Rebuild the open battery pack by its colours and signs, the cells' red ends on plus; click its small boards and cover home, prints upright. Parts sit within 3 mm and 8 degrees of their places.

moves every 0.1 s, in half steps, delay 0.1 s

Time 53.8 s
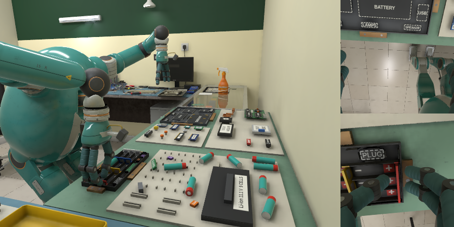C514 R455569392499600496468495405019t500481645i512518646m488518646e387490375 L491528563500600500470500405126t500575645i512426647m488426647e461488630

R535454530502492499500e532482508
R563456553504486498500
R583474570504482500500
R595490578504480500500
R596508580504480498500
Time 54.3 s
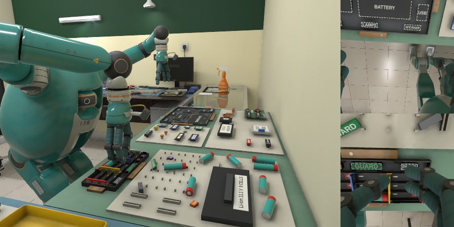C514 R473561407499600499481499402019t500481645i512518646m488518646e406486379 L491528563500600500470500405126t500575645i512426647m488426647e461488630

R581520569504482498500e595504537
R554524548502488499500e568504531
R529518527499494498500
R510510509
hold
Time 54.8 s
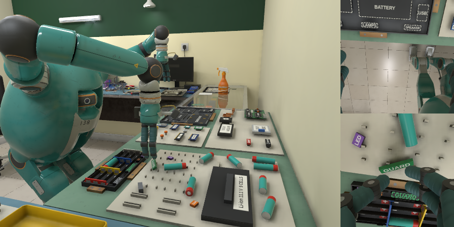C514 R486565418500600500491500400019t500481645i512518646m488518646e422488386 L491528563500600500470500405126t500575645i512426647m488426647e461488630

hold
Rt500495500i500504500m500505500
Rt500487500i500513500m500513500
Rt500479500i500521500m500521500
Rt500481500i500520500m500520500
Rt500487500
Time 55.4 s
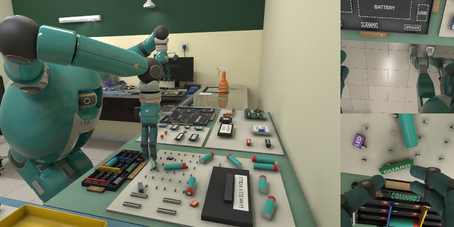C514 R486565418500600500491500400048t500467645i512532647m488531647e422488385 L491528563500600500470500405126t500575645i512426647m488426647e461488630

hold
hold
Rm500501500
hold
R500510500
R500520500
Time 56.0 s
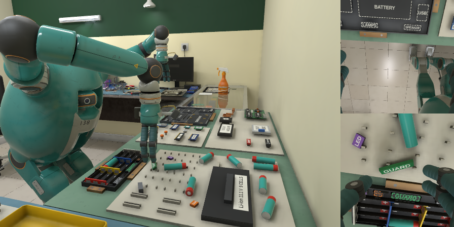C514 R486565418500600500491500400066t500458645i512541647m488541646e422488385 L491528563500600500470500405126t500575645i512426647m488426647e461488630

R500528500502500499500
R501528502
R500524500
R502516499
R500508500
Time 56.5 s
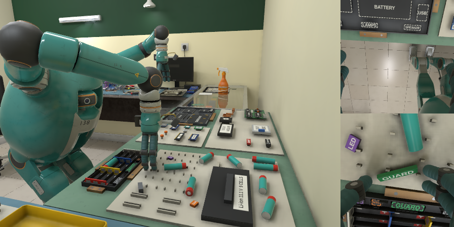C514 R486572418501600500491501400066t500458645i512541646m488541646e423491385 L491528563500600500470500405126t500575645i512426647m488426647e461488630

hold
hold
hold
Rt500508500i500492500m500492500
Rt500512500i500488500m500488500
Rt500512500i500488500m500488500
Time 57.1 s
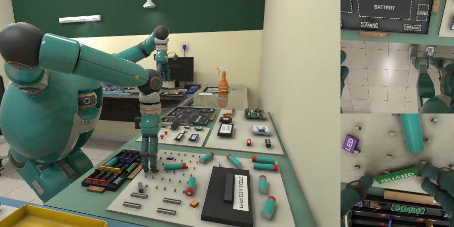C514 R486573418501600500491500400056t500463646i512536647m488536647e423491385 L491528563500600500470500405126t500575645i512426647m488426647e461488630

Rt500502500i500498500m500498500
Rt500504499i500496499m500499499
Rt500507498i500493499m500498499
R500498500t500508498
R500494500t500509498i500490498m500495499
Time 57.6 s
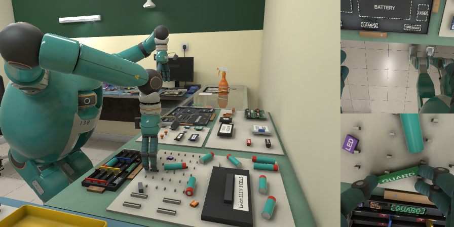C514 R486572418501600500491500400048t500467645i512535647m488530646e423491385 L491528563500600500470500405126t500575645i512426647m488426647e461488630

R500484500
R500476500i500489498
R490474478500516509500t500508499m500498500
R474478441500546524500
R465490426499560527500e486498493
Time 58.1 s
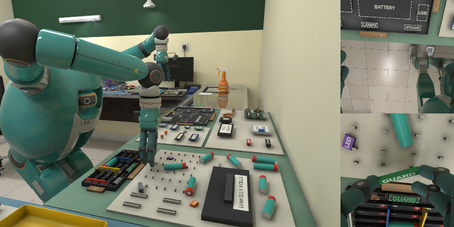C514 R483567412493600501475499403046t500468645i512535647m488526645e421489384 L491528563500600500470500405126t500575645i512426647m488426647e461488630

R468508433500552515500e475500487
R480512459500532504500e477502488
R490508482500514500500
hold
hold
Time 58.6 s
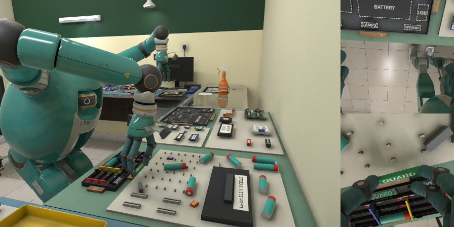C514 R478568403487599505450497413046t500468645i512535647m488525645e417490382 L491528563500600500470500405126t500575645i512426647m488426647e461488630

hold
R501506502
R503514501
R502516499
R502514499
R500510500
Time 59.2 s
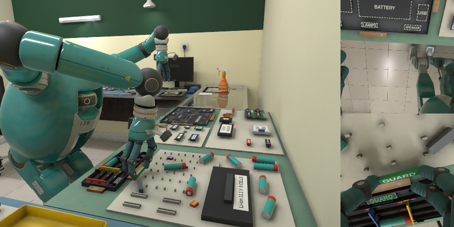C514 R479571403487599504450497413046t500468645i512535647m488525645e418491382 L491528563500600500470500405126t500575645i512426647m488426647e461488630

R500506500
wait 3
Rt500504499i500494499
Rt500499500i500499500
Rt500498500i500501500m500502500
Rt500497500i500503500m500503500
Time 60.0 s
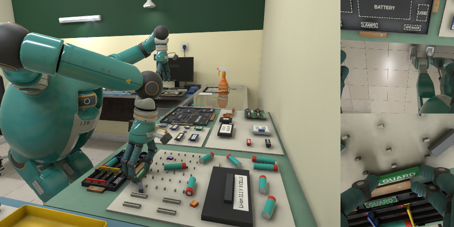C514 R479572403487599504450497413048t500466645i512536647m488526645e418491382 L491528563500600500470500405126t500575645i512426647m488426647e461488630

Rt500497500i500504500m500505500
Rt500494500i500507500m500511501
Ri500504500m500511501
Ri500501500m500509501
Rt500498500
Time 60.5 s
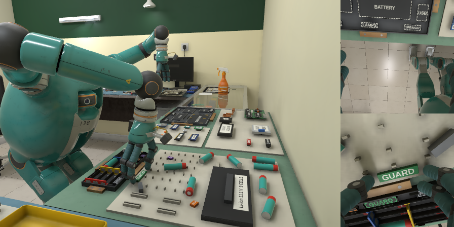C514 R479572403487599504450497413062t500460645i512542647m488537646e418491382 L491528563500600500470500405126t500575645i512426647m488426647e461488630

hold
R500496500i500499500m500502500
R500486500m500501500
R500474500
R500466500
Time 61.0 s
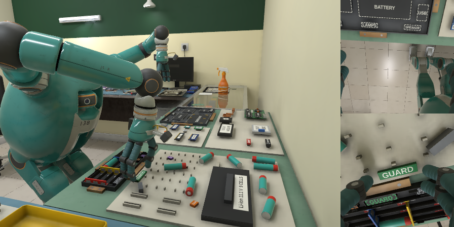C514 R479569403487599504450497413064t500459645i512541647m488539646e417490382 L491528563500600500470500405126t500575645i512426647m488426647e461488630

R500468500
R501476502
R500486500
hold
hold
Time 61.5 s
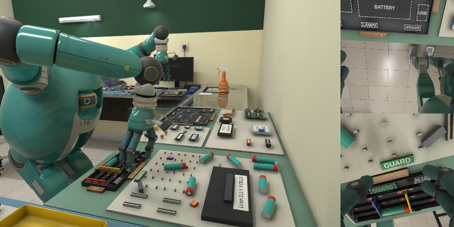C514 R479564403487599504450497413064t500459645i512541647m488540646e416488382 L491528563500600500470500405126t500575645i512426647m488426647e461488630

R500500500
hold
Rt500498501i500501501m500502501
Rt500490503i500509502m500510503
Rt500478503i500522502m500522502
Rt500474501i500526500m500529500
Rt500478498i500525498m500525498
Rt500485497
Ri500508498
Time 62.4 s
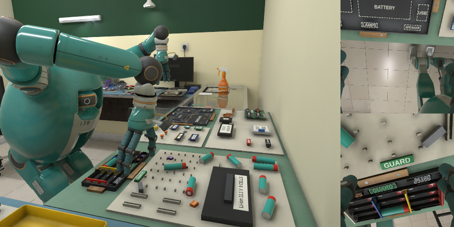C514 R479564403487599504450497413121t500431647i512569648m488570648e416488382 L491528563500600500470500405126t500575645i512426647m488426647e461488630

Rm500502499
hold
R509500490498498496500t500508500i500492500m500492500
R527502473495498489500t500512500i500488500m500489500
R548502455494498485500t500511500i500489500m500489500e511502504
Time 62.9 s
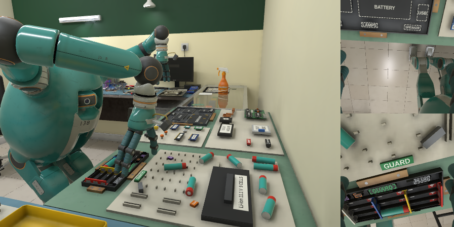C514 R480564401489599503451497413123t500429646i512570647m488569647e416489382 L491528563500600500470500405126t500575645i512426647m488426647e461488630

R565500439493498484500t500509499i500490499m500490499e519502509
R577498427493498484500t500507499i500489499m500490499e532508514
R580498423493496484500i500489500m500489500
R580504423494496481500t500506500i500488500m500488500
R576514425494498481500t500507500i500487496m500488497
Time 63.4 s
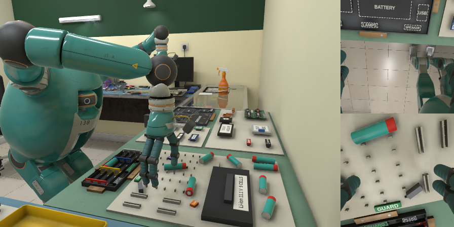C514 R500563382504600497453499412093t500443645i512552646m488553647e425492386 L491528563500600500470500405126t500575645i512426647m488426647e461488630

R565520439494498485500t500508500i500488493m500488494
R545524458t500508500i500487486m500487487
R525520478t500508498i500488487m500488486
R509510492t500509495i500489491m500489490
Rt500509491i500489496m500490495
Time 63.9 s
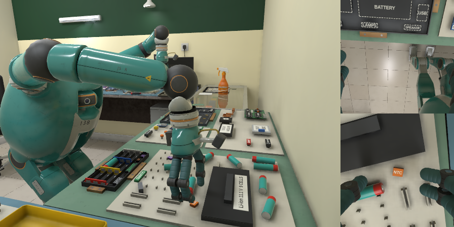C514 R512568370512599494454500411061t500454645i512532633m488532633e434499390 L491528563500600500470500405126t500575645i512426647m488426647e461488630

Rt500510488i500490499m500490499
Rt500511488i500495499m500494499
Rt500510492i500495500m500495500
Rt500508496m500496500
Rt500506499i500497500
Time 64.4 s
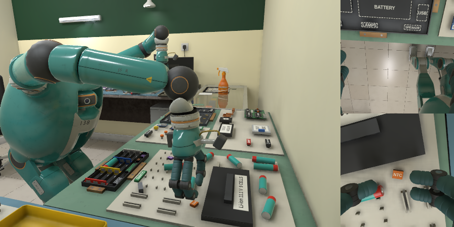C514 R512568370512599493454500411035t500470630i512522631m488522631e433499390 L491528563500600500470500405126t500575645i512426647m488426647e461488630

Rt500505500
Rm500500499
Rt500504499i500499499m500499499
Rt500501500i500499500m500499500
R502506499t500502500i500498500m500498500
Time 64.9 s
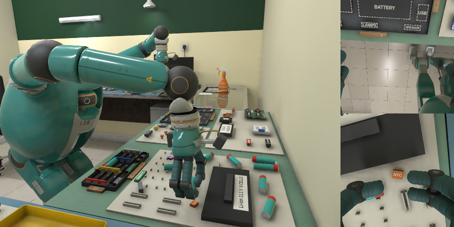C514 R512568370512599493454500411026t500477629i512519630m488519630e433499390 L491528563500600500470500405126t500575645i512426647m488426647e461488630

R504516498500498500500t500503501i500500501m500500501
R505524498t500502500i500499500m500499500
R505528498t500502500i500501500m500501500
R504524498
R502518499
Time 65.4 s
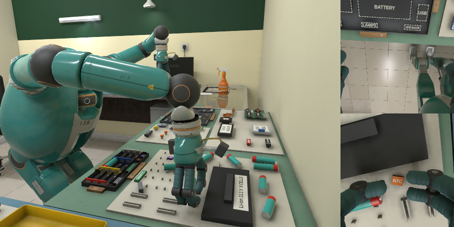C514 R513574369512599494455500411022t500479629i512519631m488519630e435503391 L491528563500600500470500405126t500575645i512426647m488426647e461488630

R502510499
hold
hold
Rt500501500i500499500m500499500
Rt500505500i500495500m500495500
hold
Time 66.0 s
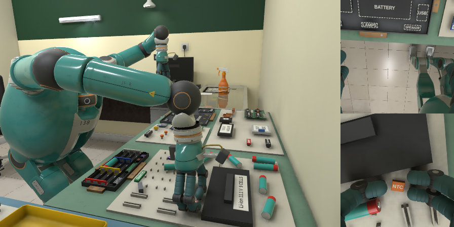C514 R514576369512599493455500411021t500481629i512518631m488518630e436504391 L491528563500600500470500405126t500575645i512426647m488426647e461488630

Ri500495500m500495500
Rt500503500i500495500m500495500
Rt500503500i500495500m500495500
Rt500503500
Rt500499500i500499500m500499500
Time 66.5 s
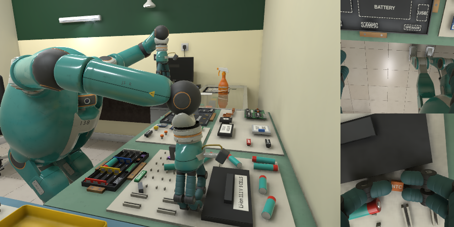C514 R514575369512599493455500411009t500485630i512511631m488512631e436504391 L491528563500600500470500405126t500575645i512426647m488426647e461488630

Rt500501498i500500499m500498498
Rt500502498i500499499m500497498
hold
R500498500t500503499i500498499m500497499
R500492500
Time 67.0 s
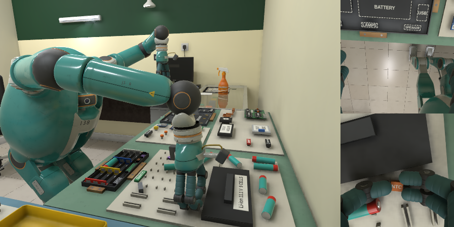C514 R514575369512599493455500411009t500485629i512510630m488512631e436504391 L491528563500600500470500405126t500575645i512426647m488426647e461488630

R500484500m500496499
R500476500t500503499i500499500e501482502
R500472500
R500474500
R500484500
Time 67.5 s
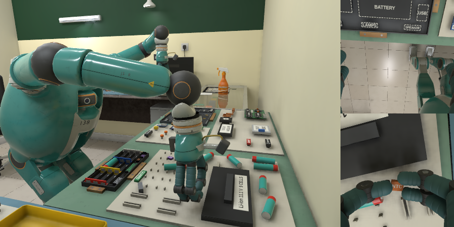C514 R514569369512599493455500411008t500486629i512508629m488513632e435500391 L491528563500600500470500405126t500575645i512426647m488426647e461488630

Ri500499500m500495497
hold
hold
R485500522500496500500
R470498546498494501500
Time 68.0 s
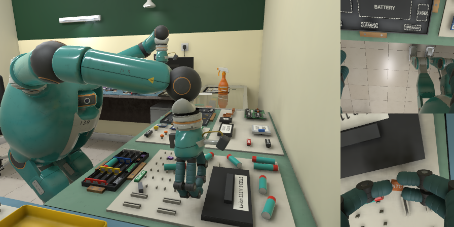C514 R513569371512599494456500410007t500486630i512508629m488512631e433499390 L491528563500600500470500405126t500575645i512426647m488426647e461488630

R455494566498490501500
R446492581499488503500
R443490588499486503500e452466480
R442490591499486503500e461468486
R440490592501486502500e467476488
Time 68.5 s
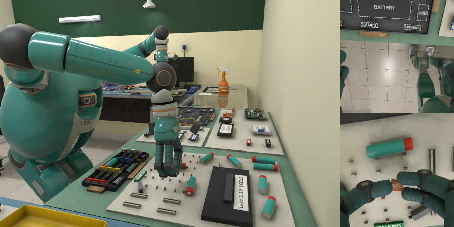C514 R498566393512599493466497406007t500486630i512507629m488512631e421490384 L491528563500600500470500405126t500575645i512426647m488426647e461488630

R438492593501486502500e473478492
R439494595498484501500e481484495
R441498594498484501500e491490500
R444504590499486503500e502492504
R447510582499488503500e506494504
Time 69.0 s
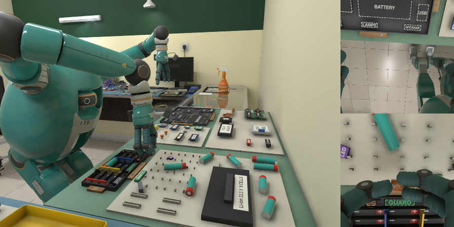C514 R482565418513599493479496402007t500486630i512507629m488512631e416486383 L491528563500600500470500405126t500575645i512426647m488426647e461488630

R458514564501490502500e509496505
R475512542501494502500
R487508521501496502500
hold
hold
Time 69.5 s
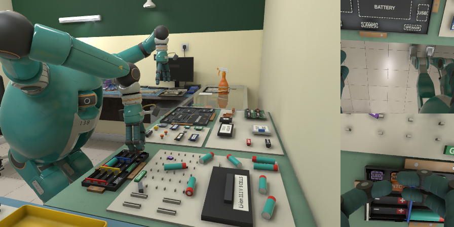C514 R476568429512599493485495401007t500486630i512507629m488512631e418485384 L491528563500600500470500405126t500575645i512426647m488426647e461488630

hold
R500504500502500499500
R498510501
R498516501502498499500
R500520500
R500522500502500499500
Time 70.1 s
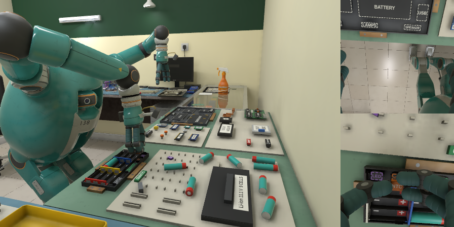C514 R476571429513599495486497401007t500486630i512507629m488512631e418487384 L491528563500600500470500405126t500575645i512426647m488426647e461488630

R500520500504500498500
R499514498
R500508500
hold
hold
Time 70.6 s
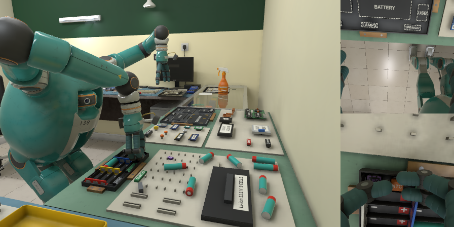C514 R476574429513599497486498401007t500486630i512507629m488512631e418489383 L491528563500600500470500405126t500575645i512426647m488426647e461488630

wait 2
Rt500502499m500497498
Rt500501500m500499500
Rt500498500i500502500m500502500
Rt500497500i500503500m500503500
Rt500495500i500505500m500505500
Rt500497500i500508501
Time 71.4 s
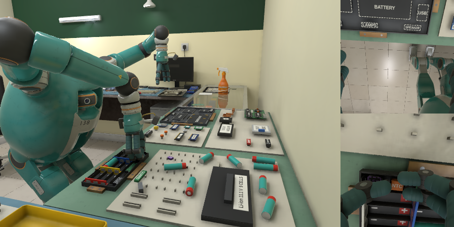C514 R476574429513599497486498401012t500483630i512510629m488515631e418489383 L491528563500600500470500405126t500575645i512426647m488426647e461488630

hold
Ri500505501m500501499
hold
hold
R500494500
R500484500
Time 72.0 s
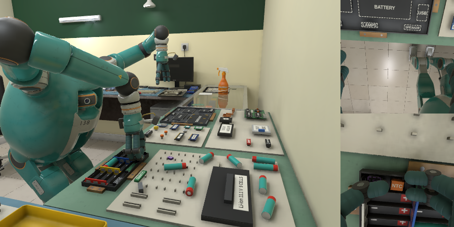C514 R476574429513599497486498401018t500481630i512517630m488517631e418488383 L491528563500600500470500405126t500575645i512426647m488426647e461488630

R500474491499486503500
R504468479501458506500
R508470464501434508500
R511478449500422511500
R509486441498414510500e484500494
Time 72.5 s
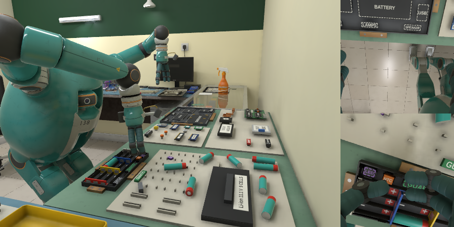C514 R477567423509600501521499402019t500481630i512517630m488517630e413488381 L491528563500600500470500405126t500575645i512426647m488426647e461488630

R512492438498410510500e489498496
R511500436497408508500
R510508439494410507500
R510512448495422504500
R506514464497442503500
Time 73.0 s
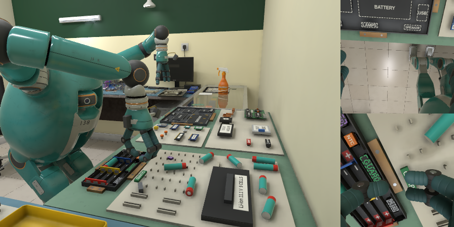C514 R479567406501600501587500450019t500481630i512517630m488517630e412490380 L491528563500600500470500405126t500575645i512426647m488426647e461488630

R504512479498464501500
hold
R499500498500496500500
hold
R500500500
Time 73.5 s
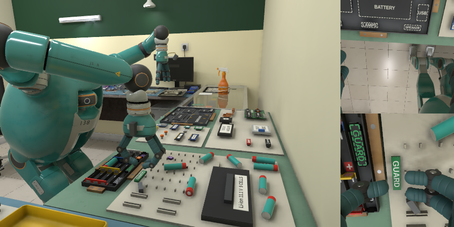C514 R480569402500600500596500471019t500481630i512517630m488517630e412491380 L491528563500600500470500405126t500575645i512426647m488426647e461488630

R500506500
R500514500500502500500
R499522498
R499528498499502498500e503500501
R500528500e503500501
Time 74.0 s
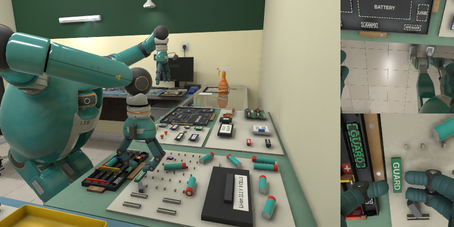C514 R480572402500600500595500470019t500481630i512517630m488517630e412492380 L491528563500600500470500405126t500575645i512426647m488426647e461488630

R500520500
R498512501
R500504500
hold
hold
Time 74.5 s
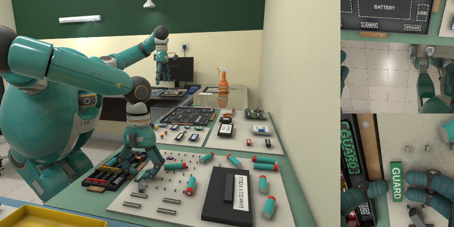C514 R480576402500600500595499469019t500481630i512517630m488517630e413492380 L491528563500600500470500405126t500575645i512426647m488426647e461488630

Rt500505500i500497500m500497500
Rt500506500i500495500m500495500
Rt500506500
Rt500504500i500495500m500495500
Rt500503500i500495500m500495500
Rt500498500i500500501m500495500
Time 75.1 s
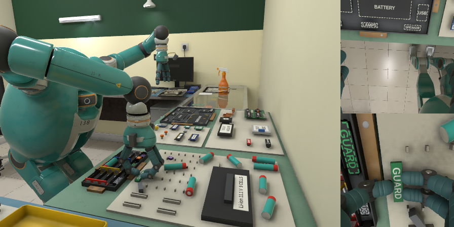C514 R480576402501600500595499469007t500487630i512512631m488512631e413492380 L491528563500600500470500405126t500575645i512426647m488426647e461488630

Rt500500498i500499499m500499499
Rt500502497i500498498m500499498
Rt500504497
R500496500t500505498i500497499m500498499
R500490500m500497499
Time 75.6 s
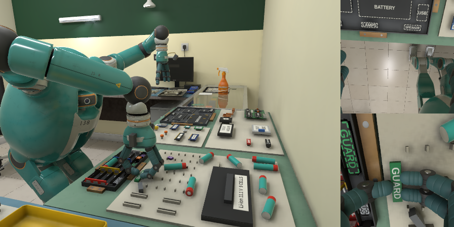C514 R480576402500600500595500469007t500487629i512511630m488511630e413492380 L491528563500600500470500405126t500575645i512426647m488426647e461488630

R501482502i500496499
R500474500t500505498i500495498m500496498
R500472500m500495498
R500478500
R500486500
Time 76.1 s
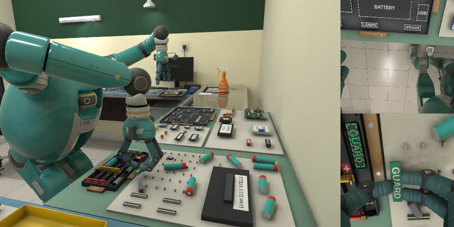C514 R479570402500600500595500469007t500487630i512511631m488511631e412490380 L491528563500600500470500405126t500575645i512426647m488426647e461488630

hold
hold
hold
R480494533502500504500
R462488563501498506500
R458492564500498504500
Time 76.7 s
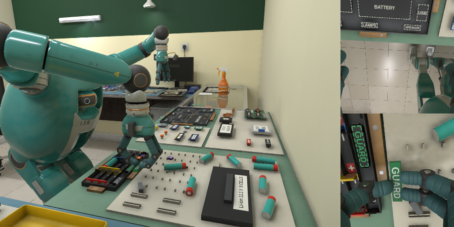C514 R477568407499600501595501470007t500487630i512511631m488511631e411489380 L491528563500600500470500405126t500575645i512426647m488426647e461488630

R466502552
R481504530
R494502511
hold
hold
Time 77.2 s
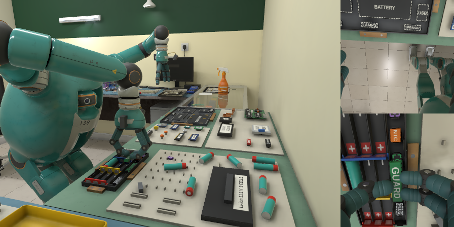C514 R471568416498600500595502470007t500487630i512511631m488511631e411489380 L491528563500600500470500405126t500575645i512426647m488426647e461488630

R500506500
R502510499501502502500
R502516499
R500522500
R500524500
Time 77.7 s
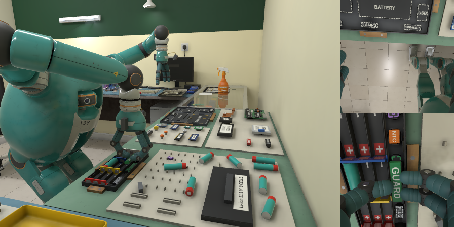C514 R471571416497600501595503470007t500487630i512511631m488511631e412490380 L491528563500600500470500405126t500575645i512426647m488426647e461488630

R500520500e505500502
R500516500
R500508500
R500504500
hold
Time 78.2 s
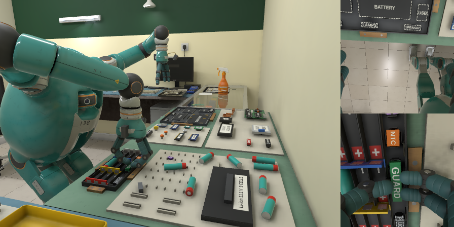C514 R471575416497600501595503469007t500487630i512511631m488511631e413491380 L491528563500600500470500405126t500575645i512426647m488426647e461488630

hold
hold
hold
hold
hold
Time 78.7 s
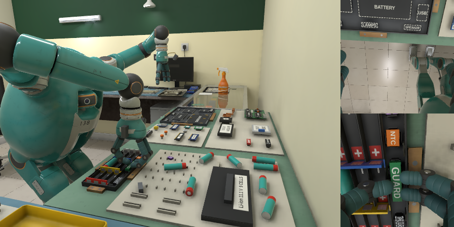C514 R471575416497600501595503470007t500487630i512511631m488511631e413491380 L491528563500600500470500405126t500575645i512426647m488426647e461488630

hold
hold
hold
hold
hold
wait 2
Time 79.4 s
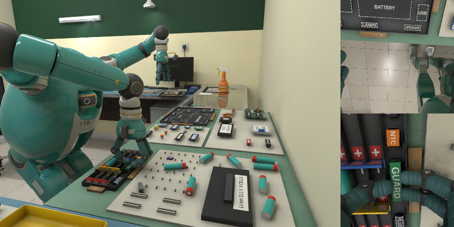C514 R471575416497600501595503470007t500487630i512511631m488511631e413491380 L491528563500600500470500405126t500575645i512426647m488426647e461488630

hold
hold
Rt500506496m500496498
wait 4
Rt500505496i500497498m500497498
Rt500502498i500499499m500499499
Rt500499500i500501500m500501500
Rt500498500i500502500m500502500
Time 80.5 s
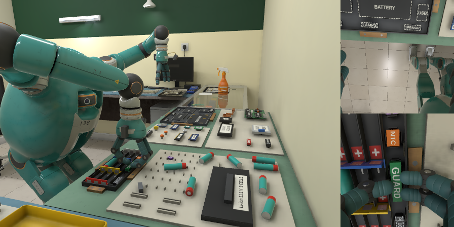C514 R471575416497600501595503470007t500487630i512511631m488511631e413491380 L491528563500600500470500405126t500575645i512426647m488426647e461488630

Rt500496500i500504500m500504500
Rt500495500i500505500m500505500
Rt500494500i500508500m500507500
hold
Ri500504500
